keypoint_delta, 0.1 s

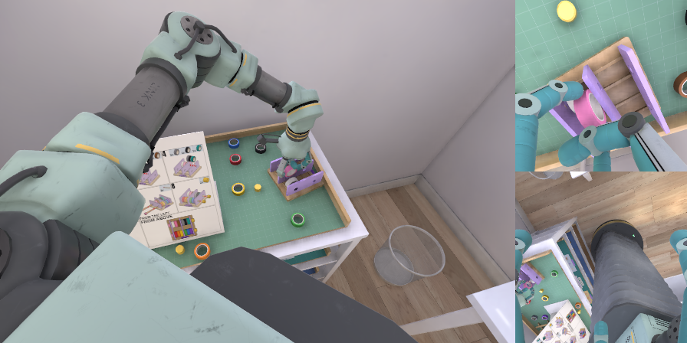R 440 143 30, 0 100 0, -58 0 -82, 142, tips 0 -82 147, 71 41 147, -71 41 147. L 94 589 483, -5 100 8, -44 -9 89, 44, tips 0 -29 102, 28 -13 147, -27 -14 147. Base. Head 29 52. Camera 686, 0 79 62, 100 0 0

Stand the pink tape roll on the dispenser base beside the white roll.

R500500500i500500500m500500500 L497518506508504486504497494t500500500i498501499m502501499 E499500
